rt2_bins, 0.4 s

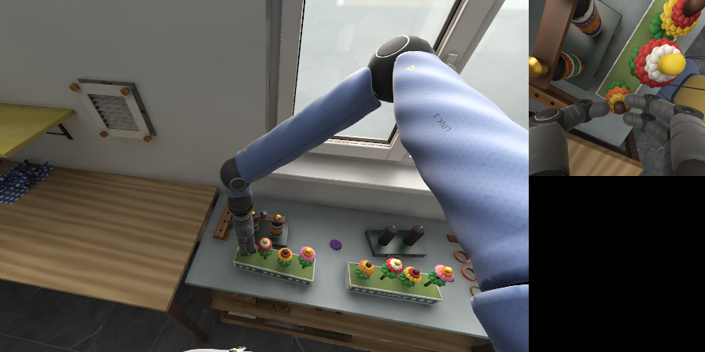R 529 157 894, 0 0 -100, -90 -43 0, 20, tips 0 -22 158, 15 21 160, -15 20 160. Base. Head 10 45. Camera 138 12 1666, 69 12 -71, 17 -99 0

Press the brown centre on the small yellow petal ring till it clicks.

0 127 127 151 128 128 128 172 128 117 129 128 140 129 128 140 129 128 128 128 128 128
